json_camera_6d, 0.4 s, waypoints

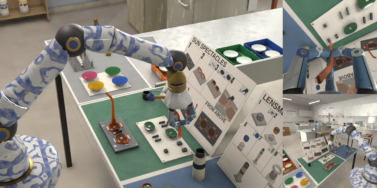R 130 104 1521, 10 82 56, 61 -49 62, 2, tips 0 -8 132, 9 5 133, -7 4 132. Base. Camera 1033, -1 -84 -54
{"arm": {"position": [0.130, 0.104, 1.521], "rotation": [-0.789, -0.279, 0.547, 0.607, -0.494, 0.623], "gripper": 0.002, "thumb": [0.000, -0.008, 0.132], "index": [0.009, 0.005, 0.133], "middle": [-0.007, 0.004, 0.132]}, "base": [0.000, 0.000, 0.000]}

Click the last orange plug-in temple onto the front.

{"arm": {"position": [0.005, 0.090, 1.535], "rotation": [-0.782, -0.233, 0.578, 0.587, -0.589, 0.556], "gripper": 0.024, "thumb": [0.000, 0.014, 0.112], "index": [-0.020, -0.012, 0.098], "middle": [0.019, -0.012, 0.099]}, "base": [0.000, 0.000, 0.000]}
